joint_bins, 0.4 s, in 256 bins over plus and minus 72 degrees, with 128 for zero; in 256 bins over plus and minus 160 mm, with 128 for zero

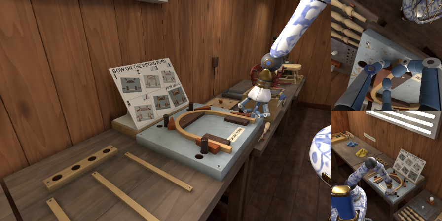R joints 102 33 25 127 -29 16 -94, 149 -390 57, 11 -14 -98, 77 64 0, 9, tips 0 0 146, 16 10 108, -17 9 108. Torso joints 574. Base. Camera 648 295 414, -13 -92 -37, -98 17 -6

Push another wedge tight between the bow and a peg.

127 129 128 127 128 129 128 17 128 128 128 128 128 128 128 128 128 128 128 128 128
